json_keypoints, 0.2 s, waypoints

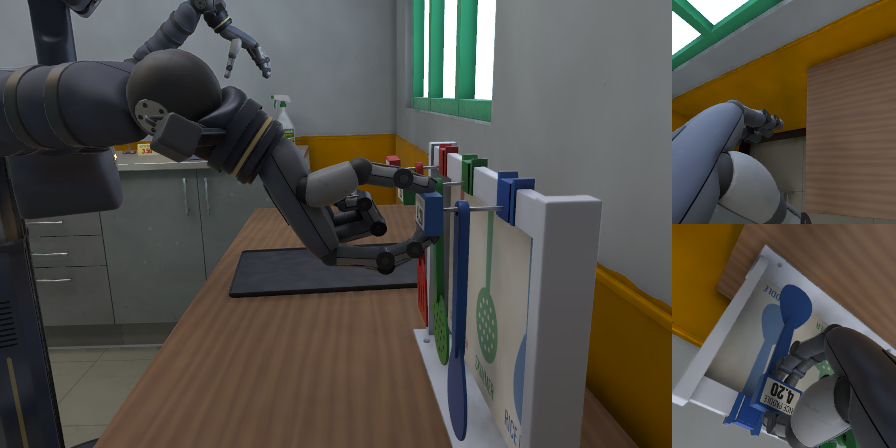R 310 -853 277, 90 -44 2, 5 6 -100, 26, tips 14 23 124, 23 63 125, 6 64 124, -10 42 56, -22 42 51. L 523 311 439, 0 0 -100, -100 0 0, 96, tips 15 12 123, 21 -106 124, 4 -106 125, -13 -107 122, -28 -104 102. Base. Camera 61 -1209 377, 42 88 -24, 90 -44 -3
{"right": {"points": [202.1, -800.3, 274.4, 308.8, -854.3, 299.4, 311.0, -851.6, 254.0], "thumb": [14.3, 23.1, 123.9], "index": [23.4, 62.9, 125.0], "middle": [6.5, 64.4, 124.3], "ring": [-10.1, 42.2, 56.1], "little": [-21.8, 41.6, 51.3]}, "left": {"points": [522.4, 310.9, 559.2, 464.7, 310.6, 439.0, 580.7, 310.7, 439.4], "thumb": [15.1, 12.0, 123.1], "index": [21.1, -105.7, 124.2], "middle": [4.0, -106.2, 125.3], "ring": [-12.5, -106.9, 121.5], "little": [-28.1, -104.4, 102.2]}, "base": [0.0, 0.0, 0.000]}

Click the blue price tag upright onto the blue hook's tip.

{"right": {"points": [207.3, -802.0, 272.4, 314.4, -855.0, 291.0, 316.2, -853.3, 260.7], "thumb": [17.8, 52.4, 115.1], "index": [21.5, 48.4, 120.2], "middle": [5.1, 50.7, 118.5], "ring": [-9.6, 41.0, 57.0], "little": [-21.2, 40.7, 52.0]}, "left": {"points": [526.5, 308.7, 558.0, 468.4, 308.6, 438.0, 584.4, 308.7, 438.0]}, "base": [0.2, 0.0, 0.001]}
